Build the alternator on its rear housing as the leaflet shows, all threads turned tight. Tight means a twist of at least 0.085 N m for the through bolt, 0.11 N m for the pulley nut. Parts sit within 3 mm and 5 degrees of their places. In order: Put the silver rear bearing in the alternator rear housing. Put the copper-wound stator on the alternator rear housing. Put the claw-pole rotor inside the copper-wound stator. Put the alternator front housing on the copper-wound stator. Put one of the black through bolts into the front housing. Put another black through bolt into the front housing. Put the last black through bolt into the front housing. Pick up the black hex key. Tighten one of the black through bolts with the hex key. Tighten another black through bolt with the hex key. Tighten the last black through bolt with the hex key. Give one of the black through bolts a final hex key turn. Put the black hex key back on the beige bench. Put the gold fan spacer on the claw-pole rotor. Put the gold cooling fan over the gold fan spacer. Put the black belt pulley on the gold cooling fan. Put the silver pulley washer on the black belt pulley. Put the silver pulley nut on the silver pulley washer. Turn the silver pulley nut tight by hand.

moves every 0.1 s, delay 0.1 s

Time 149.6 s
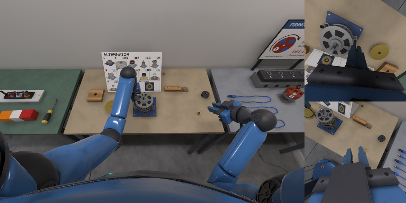C558 R573648334467570563579484560020e557653243 L471683367500600501401500485004e456642290

L501500500499553500500
L501500500499553500500
L501500501499553500500
L500500501500553499500
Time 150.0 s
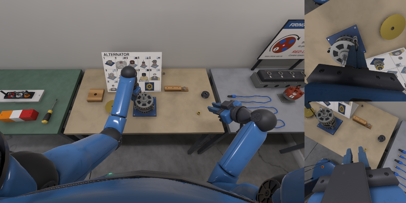C558 R573648334467570563579484560020e557653243 L471683368500600500422499562004e456642291

L500500500500552499500
L500500500501552500500
L500500500501553500500
L500500499500553500500
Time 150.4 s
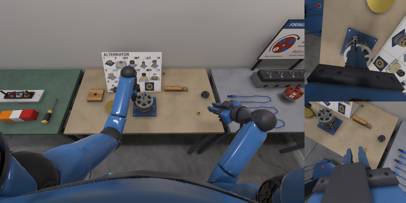C558 R573648334467570563579484560020e557653243 L471683368500600500501500600004e456642291

L500500499500553500500
L500500500500553500500
L500500500500552500500
L500500500500552500500
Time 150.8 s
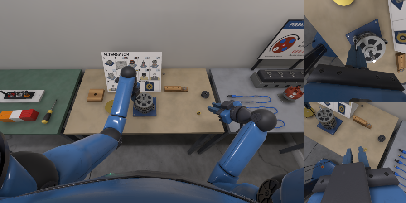C558 R573648334467570563579484560020e557653243 L471683368500600500566500575004e456642291

L500500500500553500500
L500500500500549500500
L500500500500530500500
hold
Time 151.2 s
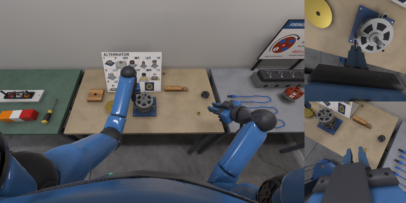C558 R573648334467570563579484560020e557653243 L471683368500600500599500511004e456642291

hold
hold
L500496500
L500492500500497500500
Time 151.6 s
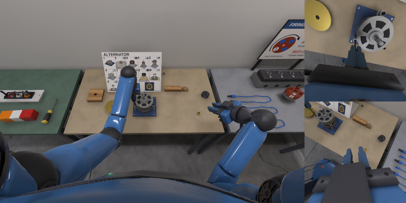C558 R573648334467570563579484560020e557653243 L471683368500600500600500507004e456641291

L500494500500478500500
L500498500500458500500
L500499499500449500500
L500499499500448500500
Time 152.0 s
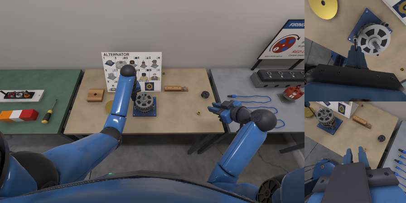C558 R573648334467570563579484560020e557653243 L471681368500600500582500557004e456641291

L500500500500448500500
L500500500500447500500
L500500500500447500500
L500500500500447500500
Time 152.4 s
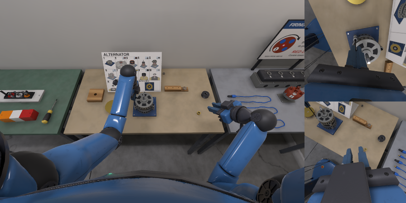C558 R573648334467570563579484560020e557653243 L471681368500600500515500599004e456641291

L500499500500447500500
L500499500500448500500
L500500499500448499500
L500500499500447499500
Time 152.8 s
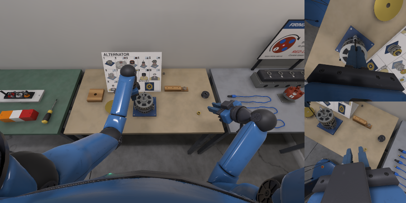C558 R573648334467570563579484560020e557653243 L471681368500600500447500585004e456641291

L500500500500447500500
L500499500500447500500
L500499500500447500500
L500500500500448500500
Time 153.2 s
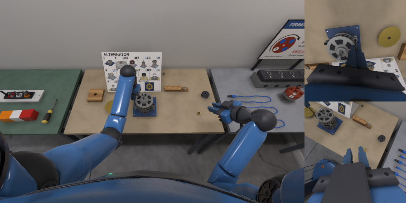C558 R573648334467570563579484560020e557653243 L471681368500600501402500519004e456641291

L500500500500448499500
L500500500500447499500
L500500500500447500500
L500499500500448500500
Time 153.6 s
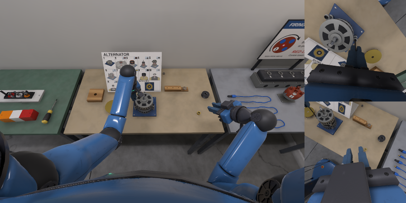C558 R573648334467570563579484560020e557653243 L471681368500600500419501442004e456641291

L500499500500447500500
L500500500500447499500
L500500499500448499500
L500499499500447500500
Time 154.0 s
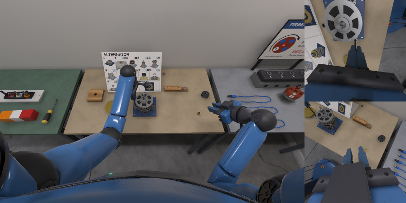C558 R573648334467570563579484560020e557653243 L471681368501600501496501400004e456641291

L500499500500447500500
L500500500500451500500
L500502500500470500500
L500504500500490500500
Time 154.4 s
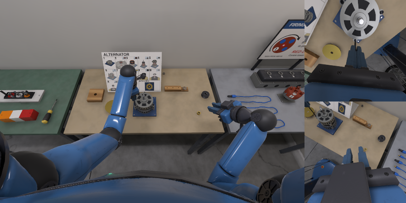C558 R573648334467570563579484560020e557653243 L471681368500600501559500419004e456641291

L500504500
L500504500500504500500
L500503500500523500500
L500501501500543500500
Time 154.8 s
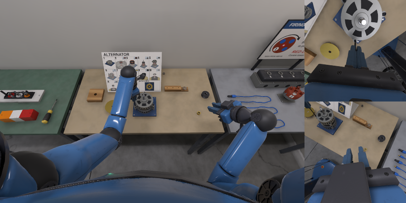C558 R573648334467570563579484560020e557653243 L471683368500600500547500412004e456642291

L500500501500551500500
L499500501500552500500
L499500500500552500500
L499500499501552500500
